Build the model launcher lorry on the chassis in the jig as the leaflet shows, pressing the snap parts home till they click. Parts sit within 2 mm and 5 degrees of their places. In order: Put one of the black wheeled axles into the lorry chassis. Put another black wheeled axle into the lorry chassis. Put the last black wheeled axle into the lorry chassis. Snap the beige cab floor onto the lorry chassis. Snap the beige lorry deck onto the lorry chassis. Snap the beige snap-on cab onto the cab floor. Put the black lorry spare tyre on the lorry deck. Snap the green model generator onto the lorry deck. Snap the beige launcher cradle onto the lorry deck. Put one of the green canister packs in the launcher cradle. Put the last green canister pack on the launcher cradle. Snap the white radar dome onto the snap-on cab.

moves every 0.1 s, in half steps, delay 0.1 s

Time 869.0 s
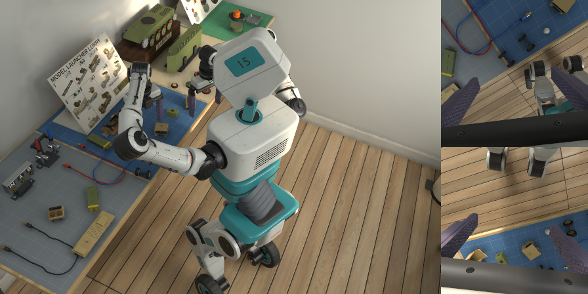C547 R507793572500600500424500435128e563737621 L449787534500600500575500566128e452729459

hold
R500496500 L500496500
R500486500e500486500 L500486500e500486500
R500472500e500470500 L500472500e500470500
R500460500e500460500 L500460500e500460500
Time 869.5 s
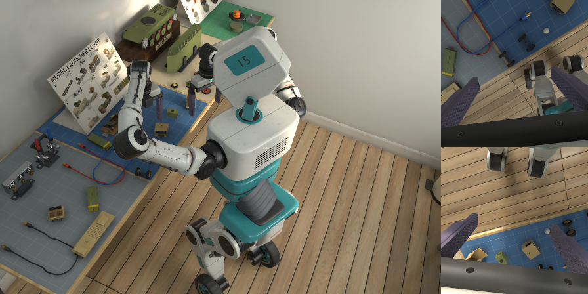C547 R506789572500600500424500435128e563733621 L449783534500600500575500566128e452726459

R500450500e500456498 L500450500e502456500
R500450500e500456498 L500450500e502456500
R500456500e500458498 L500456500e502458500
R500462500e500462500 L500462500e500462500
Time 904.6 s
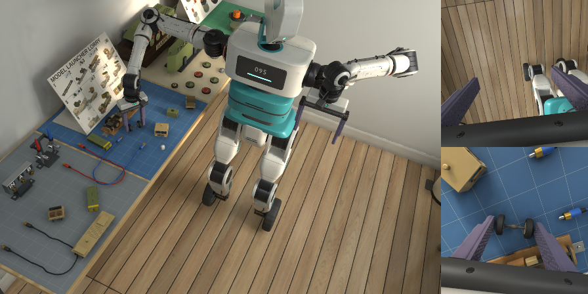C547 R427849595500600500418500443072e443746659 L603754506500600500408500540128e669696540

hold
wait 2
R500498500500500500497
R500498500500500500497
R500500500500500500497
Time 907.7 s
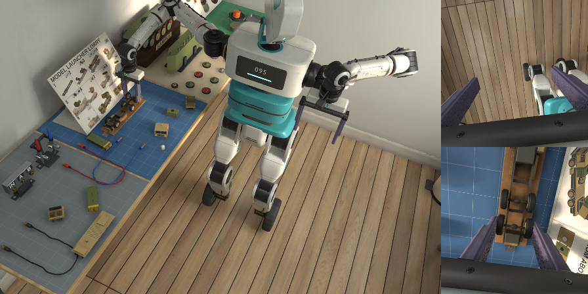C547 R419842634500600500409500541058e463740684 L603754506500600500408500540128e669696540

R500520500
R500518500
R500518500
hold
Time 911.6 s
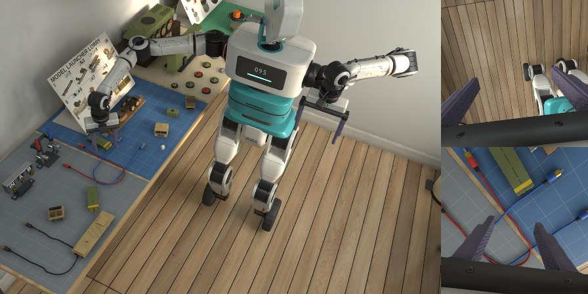C547 R405835546500600500594500533071e436753613 L603754506500600500408500540128e669696540

B501500500
B506500500
B515500500
B526500499
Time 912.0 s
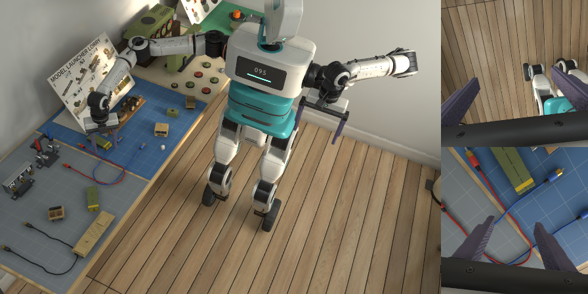C547 R403835543500600500594500533071e435753611 L601754502500600500408500540128e668696537

B536500499
B545500498
B553500498
B558500498
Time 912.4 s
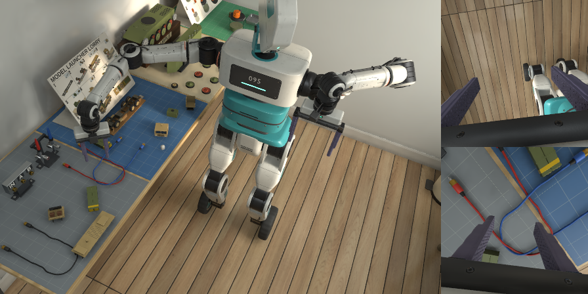C547 R396835527500600500594500533071e427753594 L594754485500600500409500540128e660696519

B562500499
B564500498
B565500498
B564500498
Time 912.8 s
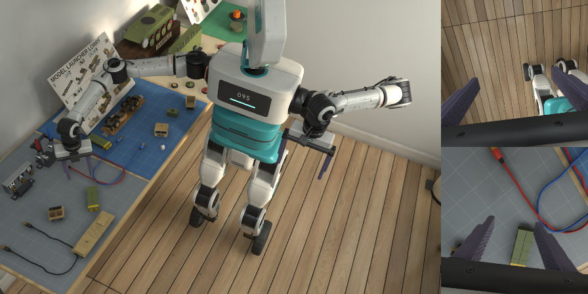C547 R384835502500600500595500532071e415753568 L581754459500600500409500541128e648696492

B560500498
B555500498
B549500499
B541500499
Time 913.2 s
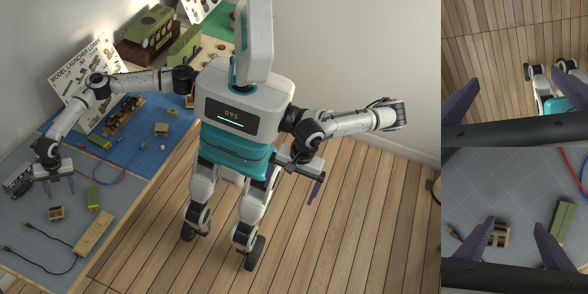C547 R373835480500600500595500532071e405753546 L570754436500600500409500541128e637696469

B532500499
B522500499
B511500500
hold
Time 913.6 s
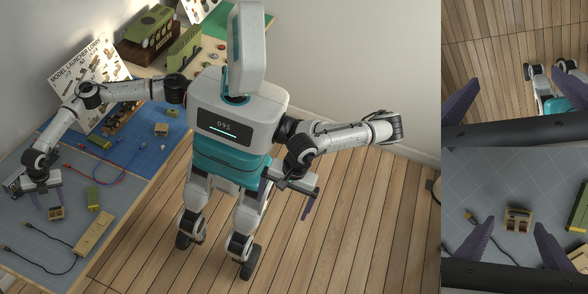C547 R368835470500600501595500532071e401753537 L565754426500600500409500542128e633696459

hold
hold
hold
hold
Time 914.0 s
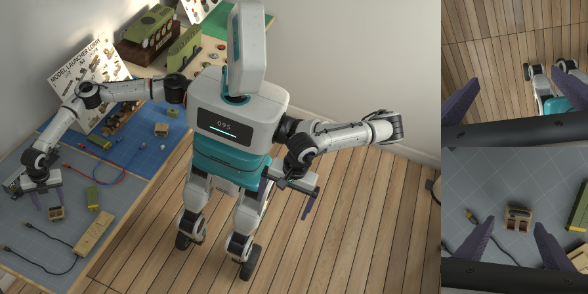C547 R369835471500600500595500532071e401753537 L566754427500600500409500542128e633696459

hold
hold
R506516508
R510534514
R508546510
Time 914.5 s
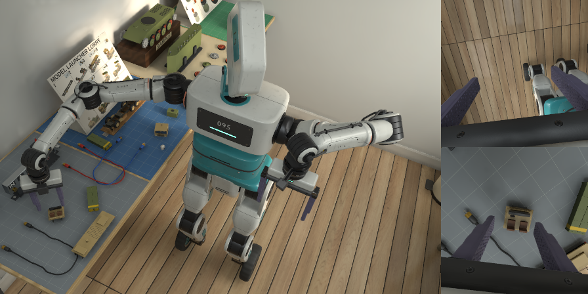C547 R370839472500600500595500532071e401754539 L566754426500600500409500542128e633696459

R504550504
R502540500
R500526500
R500512500
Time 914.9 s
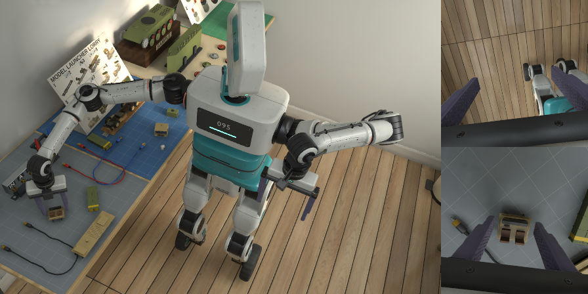C547 R370847473500600500595500532071e401757537 L566754426500600500409500542128e633696459

hold
R500500500
R500500500500500500484
hold
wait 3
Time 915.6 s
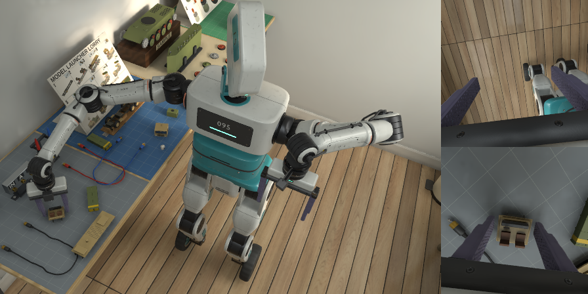C547 R370848473500600500595500532065e401757537 L566754426500600500409500542128e633696459

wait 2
R500500500500500500497
R500500500500500500497
R500500500500500500497
hold
R500496500500500500490
R500476500500500500490
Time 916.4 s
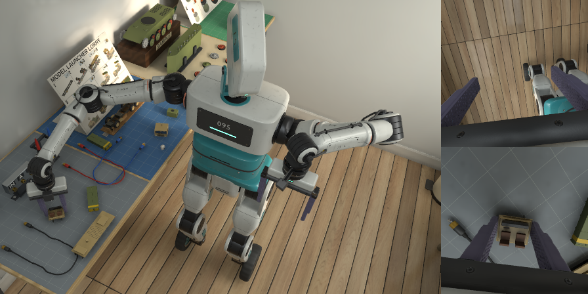C547 R370848473500600500595500532057e401757537 L566754426500600500409500542128e633696459

R500454502500498500490
R502438510500492500500
R502436524500480500500
R506456544500462498500
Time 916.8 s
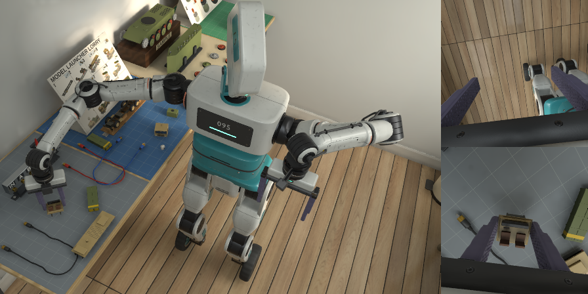C547 R371834476499600500590501543057e400753543 L566754426500600500409500542128e633696459

R510482564500446498500
R513496576500436500500
R513498582500432500500
R513496584502430498500
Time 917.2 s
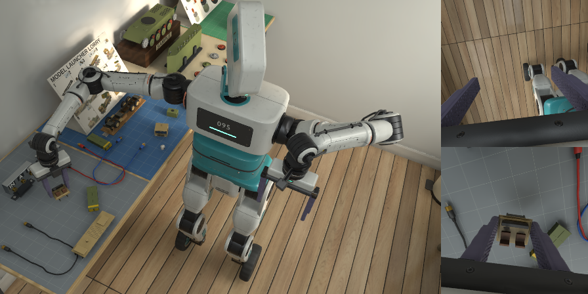C547 R373833494499600500559501581057e401751560 L566754426500600500409500542128e633696459

R513496582502428498500
R513498582500428500500
R513498582500428500500
R513496582500430498500
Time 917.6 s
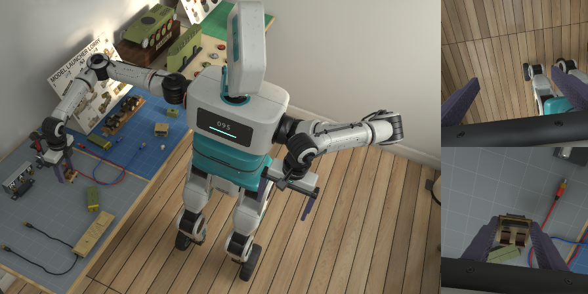C547 R376832512499600500507501600057e406748577 L566754426500600500409500542128e633696459

R511496582502430498500
R511496582502428500500e536492566
R513496582500428500500e542494568
R513496584500428498500e544494562
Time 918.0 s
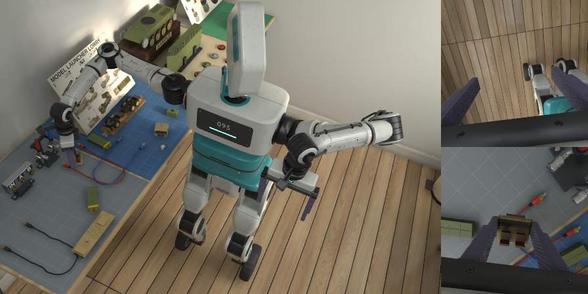C547 R378831531499600499454500589057e414745592 L566754426500600500409500542128e633697459

R513498584500428498500
R513500582502430500500
R513496578502434500500
R510496562500446500500
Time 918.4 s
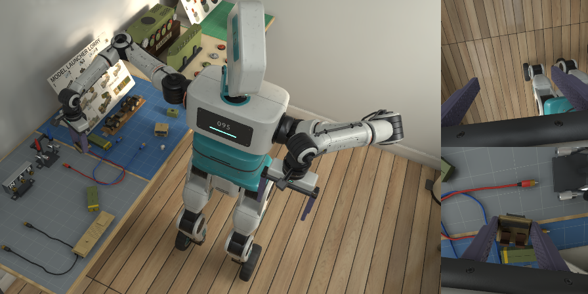C547 R381830548500600500416500555057e425742604 L566754426500600500409500542128e633696459

R506498544500460500500
R502500522502478498500
R500500506
hold
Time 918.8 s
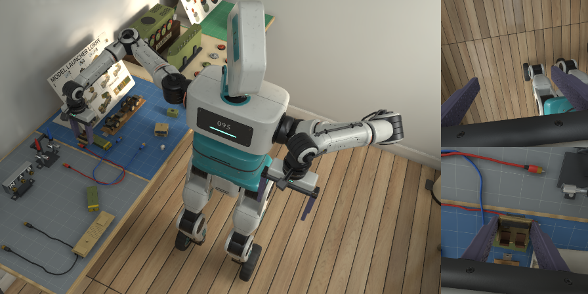C547 R382830552501600500409500542057e428741607 L566754426500600500409500542128e633696459

hold
B499500500
B491500501
B478500501
R502498504498500502500 B464500502
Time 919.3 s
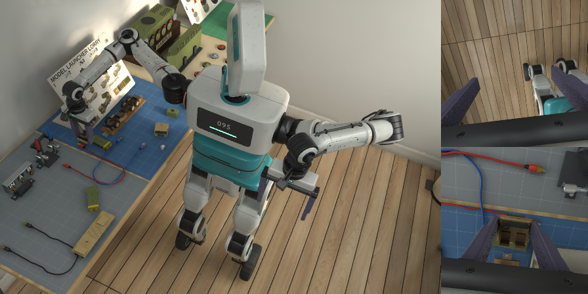C547 R383831555501600501409500542057e430741610 L567755430500600500409500541128e635696463

B453500503
B446500504
B443500504
B446500503
